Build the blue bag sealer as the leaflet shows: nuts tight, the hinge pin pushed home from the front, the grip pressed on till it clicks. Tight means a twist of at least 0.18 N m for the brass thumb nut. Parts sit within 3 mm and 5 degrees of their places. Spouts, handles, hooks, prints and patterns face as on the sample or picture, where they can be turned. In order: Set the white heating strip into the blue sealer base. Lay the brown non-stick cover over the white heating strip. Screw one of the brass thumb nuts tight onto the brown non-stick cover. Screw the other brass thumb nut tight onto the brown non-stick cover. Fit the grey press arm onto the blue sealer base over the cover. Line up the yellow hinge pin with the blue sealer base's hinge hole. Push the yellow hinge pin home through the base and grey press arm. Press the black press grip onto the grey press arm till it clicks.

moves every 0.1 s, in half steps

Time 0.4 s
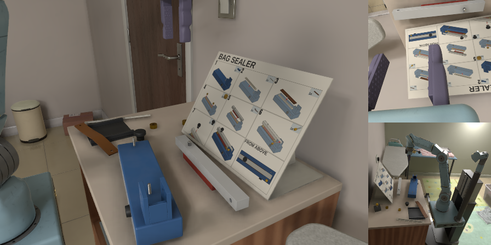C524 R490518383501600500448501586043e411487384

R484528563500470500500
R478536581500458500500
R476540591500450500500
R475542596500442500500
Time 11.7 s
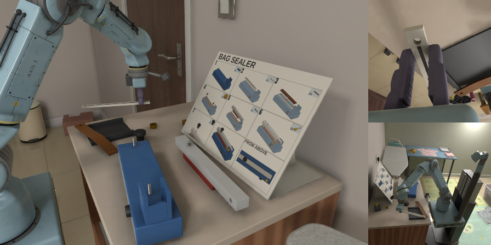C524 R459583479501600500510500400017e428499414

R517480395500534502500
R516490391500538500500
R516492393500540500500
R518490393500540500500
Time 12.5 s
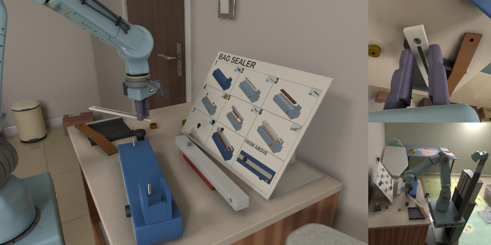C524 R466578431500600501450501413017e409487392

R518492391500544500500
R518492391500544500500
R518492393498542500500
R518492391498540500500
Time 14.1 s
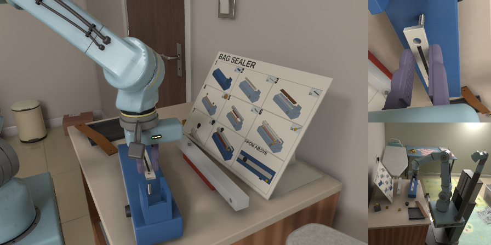C524 R476578367501600500404501470017e406486379

R498510498500498500500
R494522496498496500500
R496522496
R498518500
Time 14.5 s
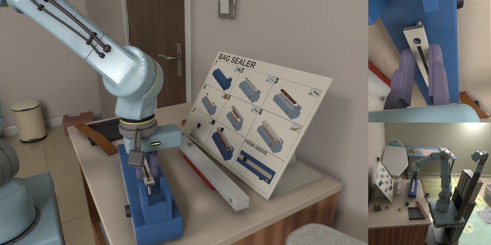C524 R475582367501600499405501469017e407486379

R500522500
R500526500
R500522500
R500516500
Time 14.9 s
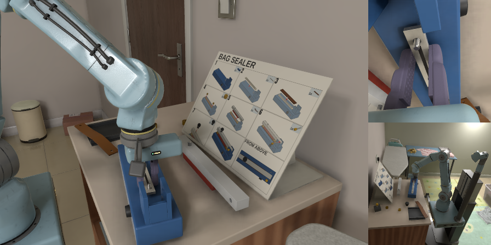C524 R475587367501600499405500469017e410487378

R500510500
hold
hold
R500500500500500500513
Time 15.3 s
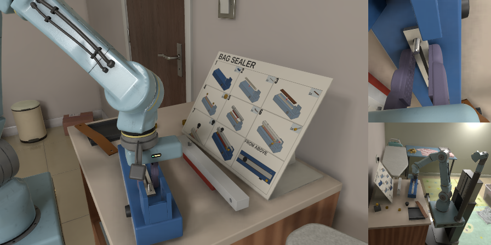C524 R475588367501600499405501469017e411487378

hold
hold
hold
hold
R498500500
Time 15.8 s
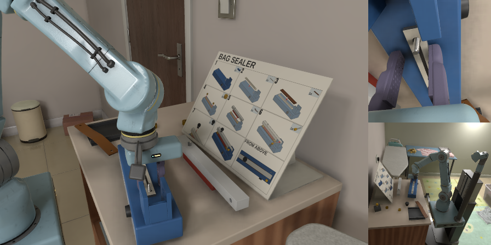C524 R475588367501600499405500469030e411487378

R496500500
hold
hold
hold
R500484500500500500515
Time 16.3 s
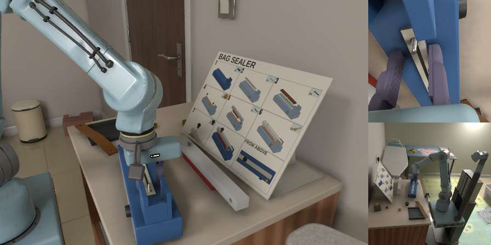C524 R475588367501600499405501469030e410487378

R500464502
R493448508500498500500
R489444519500494500500
R473460542500490502500
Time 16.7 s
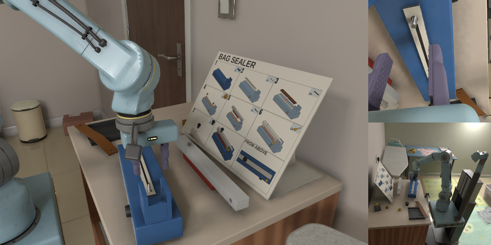C524 R474578369501600499406501467045e404485380

R457484567500488502500
R446496582500486500500
R440498588500484500500
R438500590500482502500
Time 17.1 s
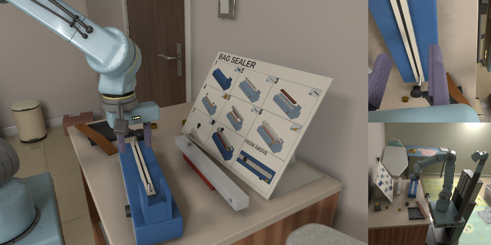C524 R463576385501600499410500457045e392483385

R440504590502482502500
R439506592502482500500
R440510590500482500500
R442522588500482502500
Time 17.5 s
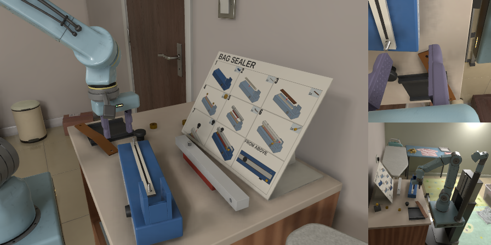C524 R449577405501600499417500445045e382483388

R444534584502482502500
R455552569502486500500
R464564552502488500500
R482558529502492502500
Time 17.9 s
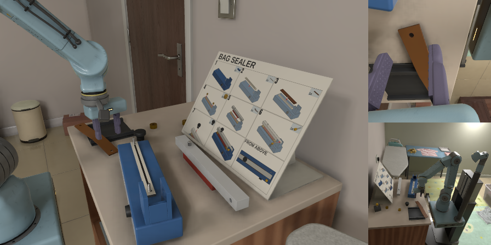C524 R439588421500600500424500435045e386483390

R493544512500494500500
R498524502
hold
R500500500
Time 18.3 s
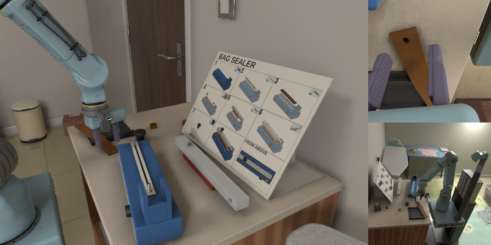C524 R438594422500600499425500433045e392484391

hold
hold
hold
R495504512
R488510523502498500500
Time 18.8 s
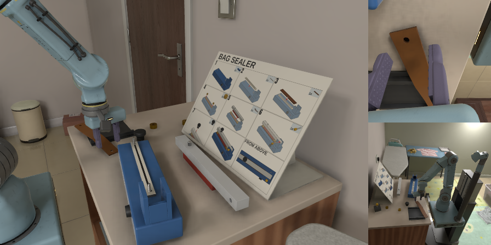C524 R438594423500600500425500434045e392484391

R484518533
R486524533500498500500
R490526523
R497522510
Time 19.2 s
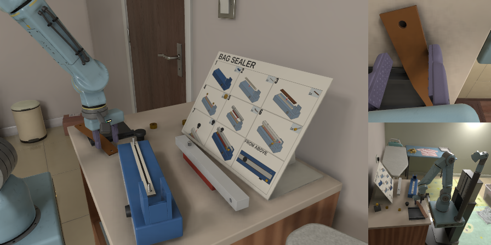C524 R435599430500600500426500432045e398485393

R502512502
R502504502
hold
hold
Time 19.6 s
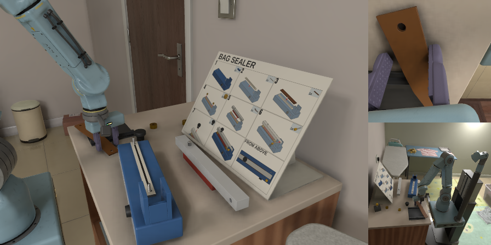C524 R435600430500600500426500432045e400485394

R500500500500500500464
hold
hold
hold
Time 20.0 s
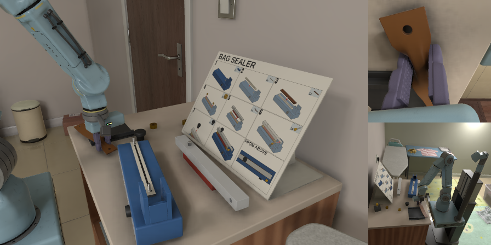C524 R435600430500600500426500432012e400485394

hold
R500500500500500500496
R500498500
R502486500
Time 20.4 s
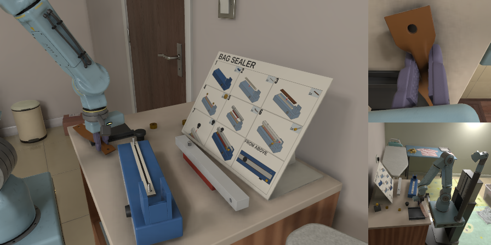C524 R435600430500600500426500432011e400485394

R502472500
R500452498
R500436498500502500500
R506424494500508500500
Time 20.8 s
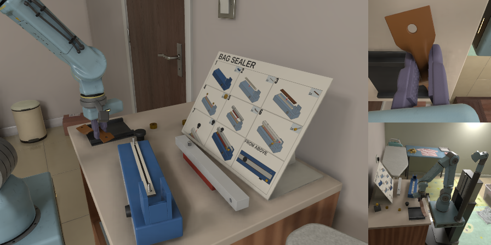C524 R435588430500600500426500433011e390483391

R517420487500514502500
R530424476500520502500
R541434465500522500500
R551446457498522500500
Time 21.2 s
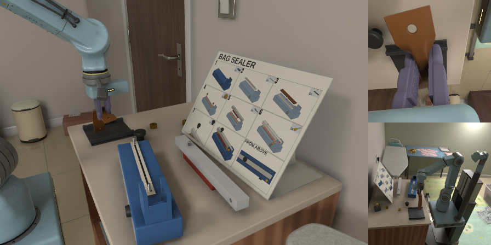C524 R442572424500600501416500445011e379483389

R556456452498522500500
R562460448500524500500
R560462448500524500500
R558466450498522500500
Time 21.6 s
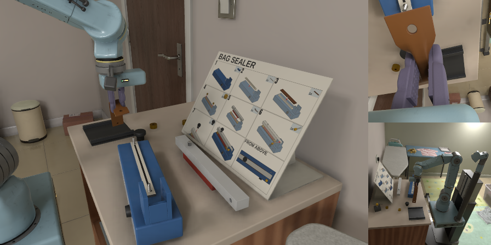C524 R455563412500600500408500461011e383483388

R555470454498518500500
R545478461500512500500
R532490470500508500500
R520508477500506498500
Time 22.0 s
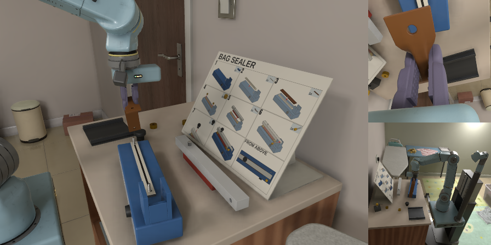C524 R464560404500600500405500469011e388483387

R512524479
R510538467500502500500
R513548455
R518550449
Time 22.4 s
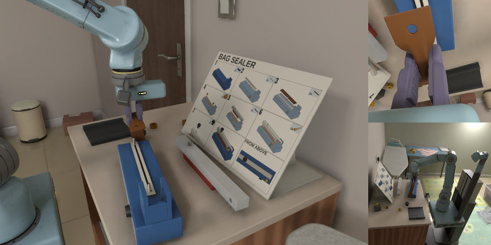C524 R467568396500600500405500470011e393483386

R518548447
R518546445
R516546445
R516544447e536508478
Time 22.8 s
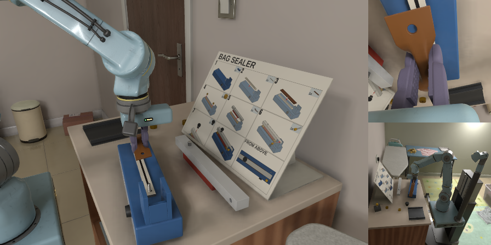C524 R471579385500600500405500470011e400485384

R516540447
R513530457
R510520475
R503510488
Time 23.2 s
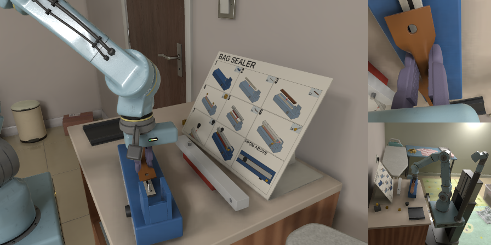C524 R473585377500600500405500470011e407486380

hold
hold
hold
R503498492
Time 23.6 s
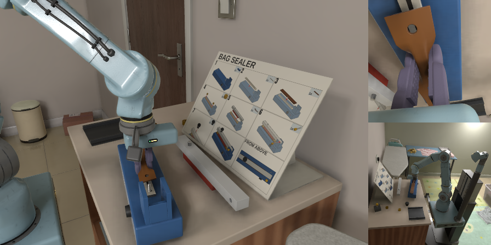C524 R473585376500600500405500470011e407486380

R505496482
R507498480
R505498484
R503500488
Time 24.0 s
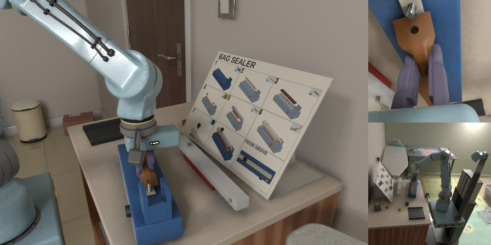C524 R474584372500600500405500470011e408487379

R503500492
R502500494
R502500494
hold
